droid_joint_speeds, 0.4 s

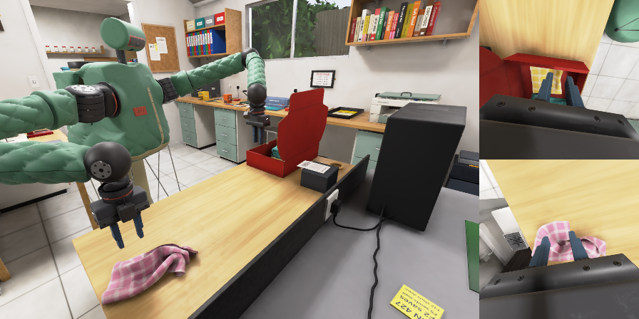R joints 74 88 -80 120 -94 85 54, 575 -549 78, 0 0 -100, 36 93 0, 38. L joints 114 36 -117 113 101 -69 -46, 705 91 150, 4 -1 -100, -89 46 -5, 24. Torso joints 576. Base. Camera 1003 -838 468, -36 85 -39, 92 38 -2

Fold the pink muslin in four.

[0.00, 0.00, 0.00, 0.00, 0.00, 0.00, 0.00, 0.66, -0.07, -0.40, 0.14, -0.17, 0.14, -0.05, -0.03, 0.78, 0.000, 0.000, 0.000, 0.000]
